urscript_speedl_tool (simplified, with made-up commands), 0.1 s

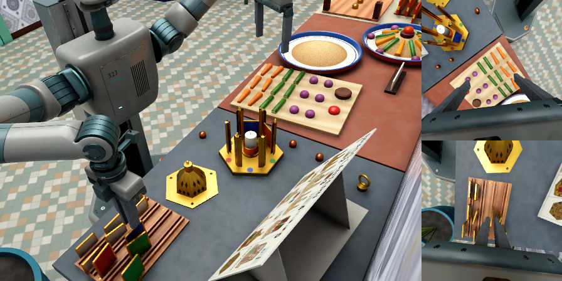R -244 686 495, 0 100 0, 82 0 -57, 14. L 155 552 1077, 0 100 1, -48 0 88, 128. Base. Camera 794, -5 67 74, 100 8 0

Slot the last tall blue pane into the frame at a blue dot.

right: speedl(in_tool([-0.005, -0.003, 0.078, 0.00, 0.00, 0.00]), a=5)
right: rq_move(227)
left: speedl(in_tool([0.000, 0.000, 0.000, 0.00, 0.00, 0.00]), a=5)
left: rq_move(0)
set_base([0.000, 0.000, 0.00])
